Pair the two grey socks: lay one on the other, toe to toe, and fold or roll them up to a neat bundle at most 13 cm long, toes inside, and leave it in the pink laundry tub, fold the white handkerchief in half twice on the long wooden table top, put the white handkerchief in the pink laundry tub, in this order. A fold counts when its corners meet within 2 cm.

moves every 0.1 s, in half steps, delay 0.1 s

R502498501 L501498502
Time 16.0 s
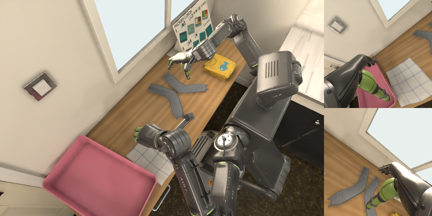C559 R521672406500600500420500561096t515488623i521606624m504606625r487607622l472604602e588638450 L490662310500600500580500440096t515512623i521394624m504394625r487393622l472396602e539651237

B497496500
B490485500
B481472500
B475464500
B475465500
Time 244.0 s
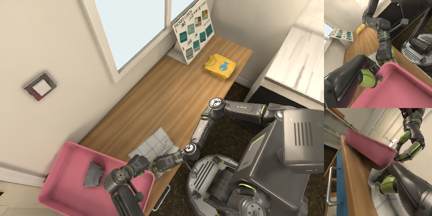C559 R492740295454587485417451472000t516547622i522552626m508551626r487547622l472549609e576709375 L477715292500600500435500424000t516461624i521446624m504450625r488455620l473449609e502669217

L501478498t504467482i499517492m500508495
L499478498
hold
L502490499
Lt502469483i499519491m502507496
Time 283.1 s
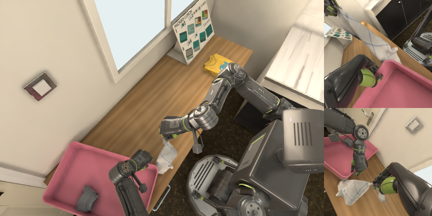C559 R505675320491600501401491512000t515539625i522549625m506549626r487547622l472549609e575647378 L479722300500600500435500424000t519457623i519444625m505450625r488456619l473449609e500670221

hold
hold
hold
hold
R502490499e502490494
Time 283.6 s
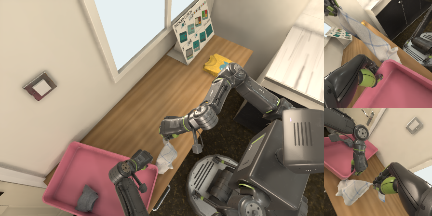C559 R505675320491600501401491512000t515539625i522549625m506549626r487547622l472549609e575647378 L479722300500600500435500424000t519457623i519444625m505450625r488456619l473449609e500670221

R501482498e505480491 Lt494474486m500504498r501504498
R501478498e507476492
R502478499e507478492
Re504486495 Lm500505498r501502499
R504492501
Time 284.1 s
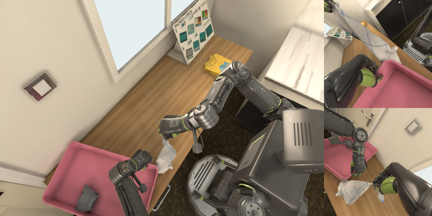C559 R504672319491600501401491513000t515539625i522549625m506549626r487547622l472549609e577642377 L479722300500600500435500424000t519457623i519444625m505450625r488457619l473449609e500670221

hold
R504494501
hold
hold
hold
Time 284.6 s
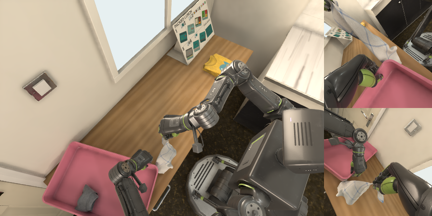C559 R504671319491600501401491513000t515539625i522549625m506549626r487547622l472549609e577642377 L479722300500600500435500424000t519457623i519444625m504450625r488456619l473449609e500670221

hold
hold
hold
R504516520 Lm500505497r501503498
R503536540
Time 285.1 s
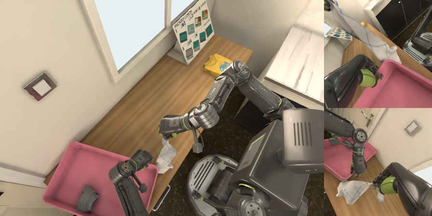C559 R504672319491600501401491512000t515539625i522549625m506549626r487547622l472549609e577642377 L479722300500600500435500424000t519457623i519444625m504450625r488456619l473449609e500670221

R497546566499500504500
R490548583500500506500
R478552589502500509500
R463558589502500509500e520548544
R448566585502500509500e512550531
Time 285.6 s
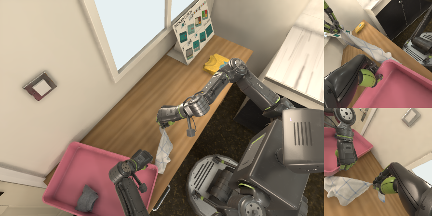C559 R500686340486599502402486512000t515539625i522549625m506549626r487547622l472549609e582652390 L479722300500600500435500424000t519457623i519444625m504450625r489456619l473449609e500670221

R434570574501500511500e499556516
R426568559501500511500e485556500
R422562546501500511500e473550484
R429550529502500509500
R439536517500500506500 Lt495474486m501506497r500502499
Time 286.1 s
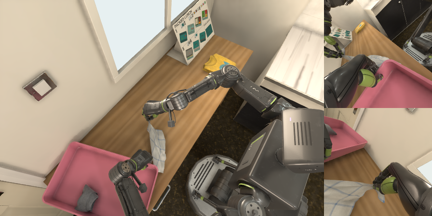C559 R480705357479598503403478512000t515539625i522548625m506549626r487547622l472549609e581666393 L479722300500600500435500424000t519457623i519444625m504450625r489456619l473449609e500670221

R453520511500500506500
R467508507500500506500
R484500504 Lm500505498r501503498
hold
hold
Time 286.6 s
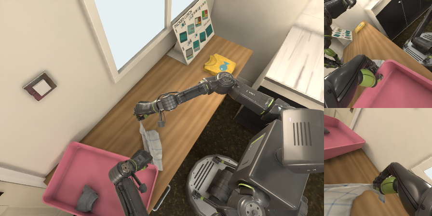C559 R470709359475597503404475512000t515539625i522548625m506549626r487547622l472549609e575671387 L479722300500600500435500424000t519457623i519444625m504450625r489457619l473449609e500670221

Lm501506497r500502499
hold
hold
R476500495502494509500 Lm500505498r501503499
R451506490501486517500
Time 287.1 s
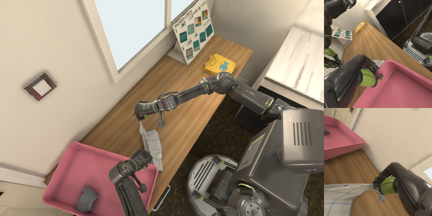C559 R469709359474597503404474511000t515539625i522548625m506549626r487547622l472549609e575671387 L479722300500600500435500424000t519457623i519444625m505450625r488457619l473449609e500670221

R443508487502482521500
R445506488501482523500
R454500493500486523500
R465494500500490521500 Lm500505497r500502499
R478492504499492516500e493504488
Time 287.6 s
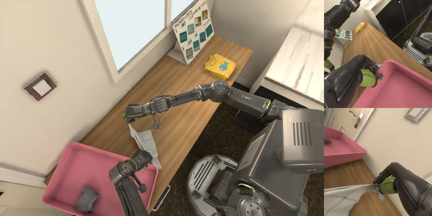C559 R454711355457590498410457497000t515538625i522548625m506549626r487547622l472549609e570678380 L479722300500600500435500424000t519457623i519444625m504450625r489457619l473449609e500670221

R486492506499496512500e495496490
R494492507500498506500
hold
hold
hold
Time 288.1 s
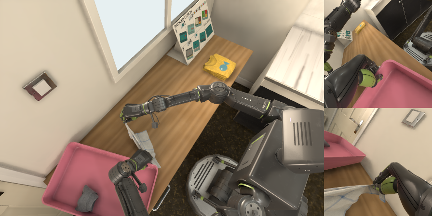C559 R450710356451587496413451494000t515538625i522548625m506549626r487547622l472549609e569678378 L479722300500600501435500424000t519457623i519444625m504450625r489457619l473449609e500670221

hold
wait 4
R524504511500506492500
R545514517501512482500
R563520527501514475500
R574526532500514473500
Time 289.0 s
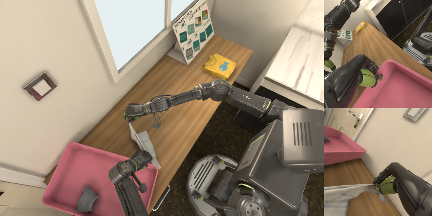C559 R456713358458591499409458498000t515538625i522548625m506549626r487547622l472549609e571678381 L479722300500600500435500424000t519457623i519444625m504450625r489457619l473449609e500670221

R582534535500516473500e534488546
R583538529498514472500
R582540524498512472500
R578542517497510474500
R572538511498510479500
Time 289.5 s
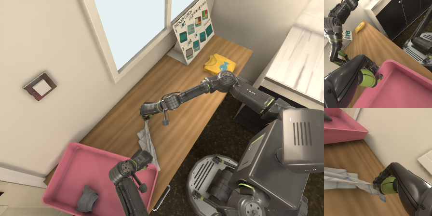C559 R478723366482598502402482511000t515539625i522548625m506549626r487547622l472549609e580676393 L479722300500600500435500424000t519457623i519444625m504450625r489457619l473449609e500670221

R562532508499510483500
R546522505500506487500
R532514503
R518506503499500496500
hold
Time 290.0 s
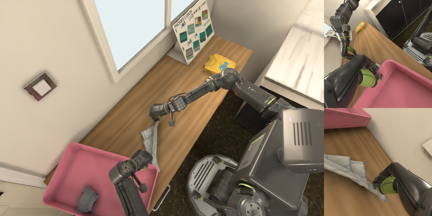C559 R490730367492600501402492516000t515539625i522549625m506549626r487547622l472549609e586677399 L479722300500600500435500424000t519457623i519444625m504450625r489457619l473449609e500670221

hold
hold
hold
R515492506
R526484512e518486516
R532474512e525482520
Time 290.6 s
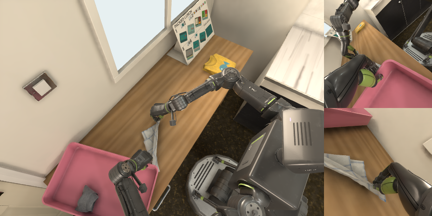C559 R492730368494600501401493516000t515539625i522549625m506549626r487547622l472549609e587677400 L479722300500600500435500424000t519457623i519444625m504450625r489457619l473449609e500670221

R539462503e524476518 Le499496502
R547442489e528464519
R552424478
R552412465
R548408456
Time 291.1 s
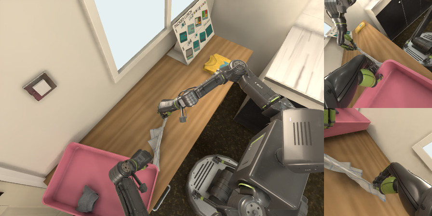C559 R503715365493600501401493516000t515539625i522549625m506549626r487547622l472549609e594669405 L479722300500600500435500424000t519457623i519444625m504450625r489457619l473449609e500670221

R542408450501498498500
R536410442500496500500e494444484
R528414433499496502500e488442476
R522416432501496502500
R514424431
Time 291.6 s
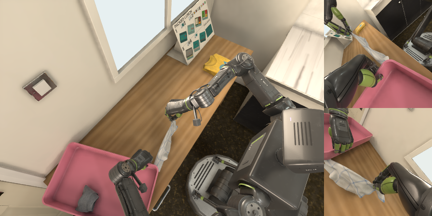C559 R512692349492600501401492514000t515539625i522549625m506549626r487547622l472549609e594655402 L479722300500600500435500424000t519457623i519444625m504450625r489457619l473449609e500670221

R505430435500498500500
R497436439
R494442444
R492452450
R493462460
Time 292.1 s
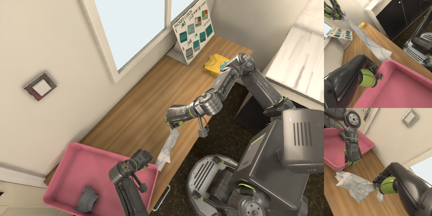C559 R511676332492600502401492512000t515539625i522549625m506549626r487547622l472549609e587644391 L479722300500600501435500424000t519457623i519444625m504450625r489457619l473449609e500670221

R496476478
hold
hold
hold
R504492499
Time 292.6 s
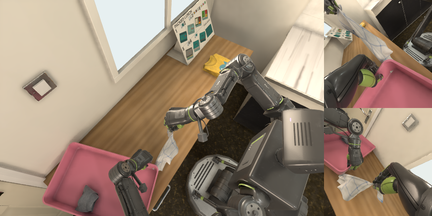C559 R510673328492600501401492512000t515539625i522549625m506549626r487547622l472549609e584641386 L479722300500600500435500424000t519457623i519444625m504450625r489457619l473449609e500670221

hold
hold
hold
hold
hold
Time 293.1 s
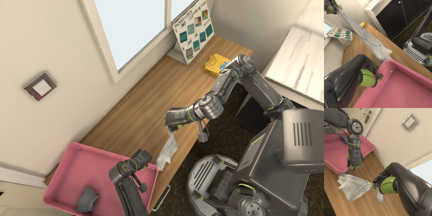C559 R510673328492600501401492512000t515539625i522549625m506549626r487547622l472549609e584641386 L479722300500600500435500424000t519457623i519444625m504450625r489457619l473449609e500670221

hold
hold
hold
hold
hold
